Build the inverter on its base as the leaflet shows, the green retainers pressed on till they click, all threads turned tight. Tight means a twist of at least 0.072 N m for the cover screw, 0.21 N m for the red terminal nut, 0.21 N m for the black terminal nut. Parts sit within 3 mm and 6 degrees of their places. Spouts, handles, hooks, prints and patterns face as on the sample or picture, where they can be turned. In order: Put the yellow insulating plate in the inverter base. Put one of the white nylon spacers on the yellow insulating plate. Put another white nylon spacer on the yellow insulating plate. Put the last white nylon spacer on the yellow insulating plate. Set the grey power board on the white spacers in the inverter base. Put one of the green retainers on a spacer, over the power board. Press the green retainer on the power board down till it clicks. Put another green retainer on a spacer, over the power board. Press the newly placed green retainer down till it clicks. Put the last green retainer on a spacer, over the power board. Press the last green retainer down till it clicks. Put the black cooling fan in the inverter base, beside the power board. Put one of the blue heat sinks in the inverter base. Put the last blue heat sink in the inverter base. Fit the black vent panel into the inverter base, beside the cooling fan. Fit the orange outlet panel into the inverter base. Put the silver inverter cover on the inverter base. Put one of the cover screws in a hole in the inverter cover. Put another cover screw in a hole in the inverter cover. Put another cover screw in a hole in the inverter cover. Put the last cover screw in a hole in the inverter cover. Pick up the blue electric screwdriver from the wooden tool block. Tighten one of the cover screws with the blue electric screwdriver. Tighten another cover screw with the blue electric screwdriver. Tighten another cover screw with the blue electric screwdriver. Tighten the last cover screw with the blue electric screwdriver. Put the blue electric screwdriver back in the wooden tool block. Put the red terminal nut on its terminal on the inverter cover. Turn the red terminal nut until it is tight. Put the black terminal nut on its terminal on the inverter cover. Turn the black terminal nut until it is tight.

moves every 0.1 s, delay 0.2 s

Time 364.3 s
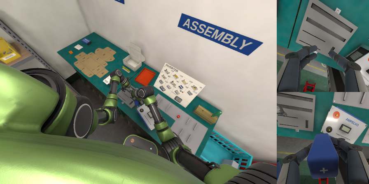C561 R498692335503600500588498453036t500473644i512526646m488526646e545651249 L472715375501600499595499469030t500524646i512477646m488477646e453650295

R497503497
hold
hold
hold
hold
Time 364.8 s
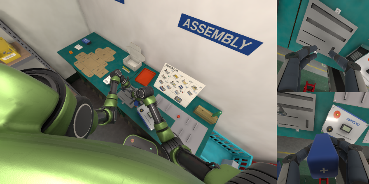C561 R497693335502600500588498453036t500473644i512526646m488526646e545651248 L472715375501600499595499469030t500524646i512477646m488477646e453650295

R501500498
R501503498
R501506498
R501507498
R501508498
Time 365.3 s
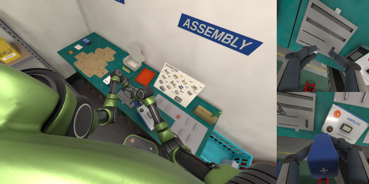C561 R497694335502600500588498453036t500473644i512526646m488526646e545651248 L472715375501600499595499469030t500524646i512477646m488477646e453650295

hold
R502507498
R502506498
hold
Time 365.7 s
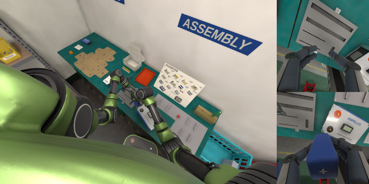C561 R497694336502600500588498453035t500473644i512526646m488526646e545651249 L472715376501600500595499469030t500524646i512477646m488477646e453650296

hold
R501504498
hold
R501505497
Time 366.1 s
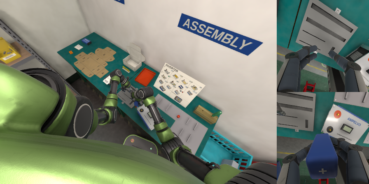C561 R497694336502600500588498453035t500473644i512526646m488526646e545651249 L472715376501600500595499469030t500524646i512477646m488477646e453650295

hold
hold
R501505498
R501506498
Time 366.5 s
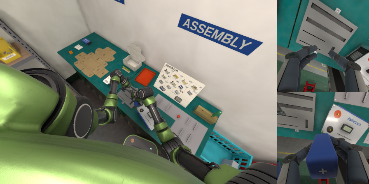C561 R497695336502600500588498453036t500473644i512526646m488526646e545651249 L472715376501600500595499469030t500524646i512477646m488477646e453650295

hold
hold
R501505497499501500500
hold
